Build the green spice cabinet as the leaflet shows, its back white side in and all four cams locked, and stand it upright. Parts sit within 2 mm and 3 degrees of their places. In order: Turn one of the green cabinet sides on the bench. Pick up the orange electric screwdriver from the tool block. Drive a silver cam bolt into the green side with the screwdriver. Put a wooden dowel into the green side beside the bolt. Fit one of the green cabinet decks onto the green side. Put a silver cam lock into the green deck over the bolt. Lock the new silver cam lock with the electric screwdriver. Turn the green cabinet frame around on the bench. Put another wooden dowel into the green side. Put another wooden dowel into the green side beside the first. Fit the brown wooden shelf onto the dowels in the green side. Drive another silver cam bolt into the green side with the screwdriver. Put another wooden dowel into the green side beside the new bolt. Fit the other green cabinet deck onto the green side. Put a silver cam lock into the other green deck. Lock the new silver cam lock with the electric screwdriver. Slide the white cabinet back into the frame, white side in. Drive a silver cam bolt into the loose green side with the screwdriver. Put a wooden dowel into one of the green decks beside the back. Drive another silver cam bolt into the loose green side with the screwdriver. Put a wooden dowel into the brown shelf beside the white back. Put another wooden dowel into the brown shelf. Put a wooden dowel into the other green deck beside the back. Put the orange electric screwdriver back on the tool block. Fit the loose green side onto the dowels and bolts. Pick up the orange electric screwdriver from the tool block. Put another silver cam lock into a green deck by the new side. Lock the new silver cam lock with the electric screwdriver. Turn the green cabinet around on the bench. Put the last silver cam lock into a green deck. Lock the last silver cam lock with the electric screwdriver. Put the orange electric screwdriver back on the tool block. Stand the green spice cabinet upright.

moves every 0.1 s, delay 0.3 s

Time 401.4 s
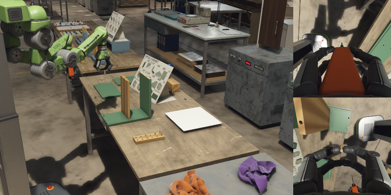C523 R426669766500600500416500445003t519490630i518509630m482506629r482494629e384628706 L355693834502600498574500567035t519524645i518474646m482475646r482526646e313646772

R503548476500504499500i502486491
R502548477501504499500i502486491
R501547477501504500500i502486491
R502547477500504500500i502486491
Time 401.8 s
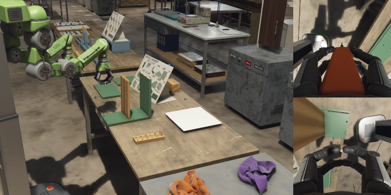C523 R427688757500600500414499449003t519490630i518509630m482506629r482494629e381640699 L355693834502600498574500567035t519524645i518474646m482475646r482526646e313646772

R502547477500504500500i502486491
R502546478500503499500i502486491
R502543479500503499500i502486491
R501538482500503499500i502486491
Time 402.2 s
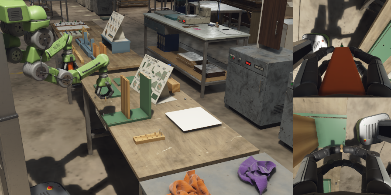C523 R428709747500600500411500455003t519490630i518509630m482506629r482494629e377652691 L355693834502600498574500567035t519524645i518474646m482475646r482526646e313646772

R501526487i502486491
R500516491500501500500i502486491
R500506495i502486491
Ri502486491
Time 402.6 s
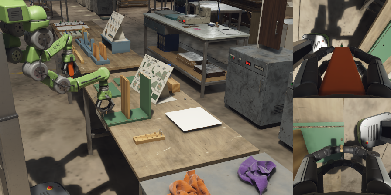C523 R429727739500600499409500459003t519490630i518509630m482506629r482494629e374659686 L356693834502600498574500567035t519524645i518474646m482475646r482526646e313646772

R500499499501500499500i502486491
Ri502486491
Ri502486491
Ri502486491
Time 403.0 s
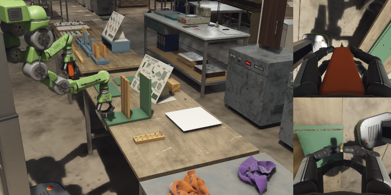C523 R429730738500600500409500459003t519490630i518509630m482506629r482494629e374660685 L356693834502600498574500567035t519524645i518474646m482475646r482526646e313646772

Ri502486491
R499499500i502486491
Ri502486491
R499499500i502486491
Ri502486491
Ri502486491
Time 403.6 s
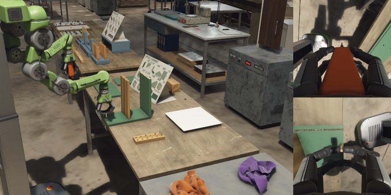C523 R429730738501600500409501459003t519490630i518509630m482506629r482494629e373660684 L356693834502600498574500567035t519524645i518474646m482475646r482526646e313646772

Ri502486491
Ri502486491
Ri502486491
Ri502486491
Ri502486491
Ri502486491
Ri502486491
Ri502486491
R500502499500500501500i502486491
R500505499i502486491
R500508500500500501500i502486491
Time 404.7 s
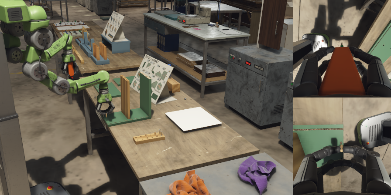C523 R429730738501600500409501459003t519490630i518509630m482506629r482494629e373660684 L356693834502600498574500567035t519524645i518474646m482475646r482526646e313646772

R500512500500500502500i502486491
R501512500501500502500i502486491
R500510500i502486491
R500506499i502486491
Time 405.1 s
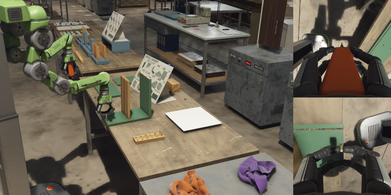C523 R429733738499600500409499459003t519490630i518509630m482506629r482494629e374661685 L355693834502600498574500567035t519524645i518474646m482475646r482526646e313646772

R499502499500500501500i502486491
Ri502486491
Ri502486491
Ri503486491
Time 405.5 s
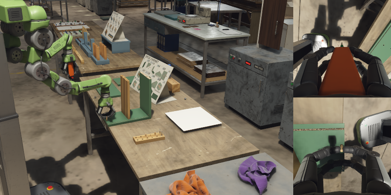C523 R430737739497600501409497459003t519490630i518509630m482506629r482494629e376661686 L356693834502600498574500567035t519524645i518474646m482475646r482526646e313646772

Ri503486491
Ri503486491
Ri503486491
Ri503486491
Ri503486491
Ri503486491
Ri503486491
R499500499i503486491
R499502499i503486491
R500503499i503486491
R500503499i503486491
R499503499i503486491
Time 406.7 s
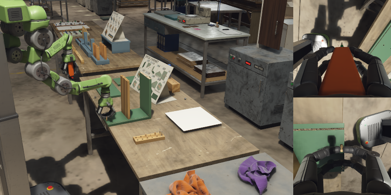C523 R429737739496600500409497459003t519490630i518509630m482506629r482494629e376661686 L356693834502600498574500567035t519524645i518474646m482475646r482526646e313646772

Ri503486491
Ri503486491
Ri503486491
Ri503486492
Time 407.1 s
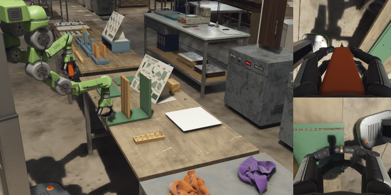C523 R429738739496600500409497459003t519490630i518509630m482506629r482494629e376661687 L355693834502600498574500567035t519524645i518474646m482475646r482526646e313646772

Ri503486492
Ri503486492
Ri503486492
Ri503486492
Ri503486492
Ri503486492
Ri503486492
Ri503486492
Ri503486492
R499502499t499513491i503480486m500482487r500517488
R499504499t499515490i502478484m500480485r500520486
R499506499i502477483m500480485
R499508499i502477484r500520486
R499509499i502477484
R499510499t501515490i502477484
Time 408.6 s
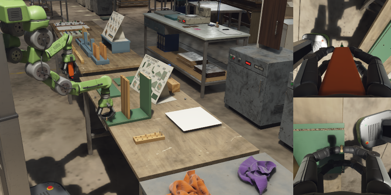C523 R430739739496600500409497459003t518490630i518509630m482505629r482495628e376662687 L355693834502600498574500567035t519524645i518474646m482475646r482526646e313646772

R499511499i502476484
R499512499t501515491i502476484
R499511498
hold
